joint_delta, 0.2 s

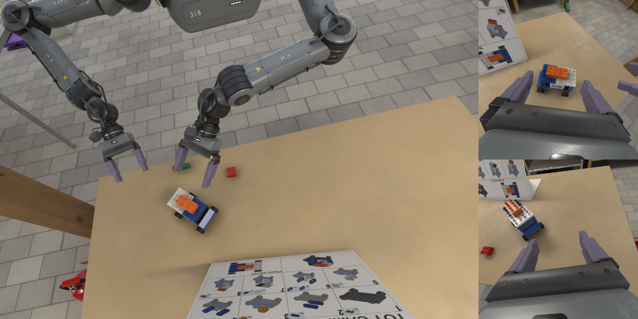R joints 39 93 -71 124 -4 -22 -94, 495 -389 139, 80 17 -57, 21 -98 0, 80. L joints 74 10 -83 89 -39 -39 -81, 578 -175 189, 59 -54 -60, -67 -74 0, 94. Torso joints 336. Camera 899 2 785, -49 -5 -87, 17 97 -15

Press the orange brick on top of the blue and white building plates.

done
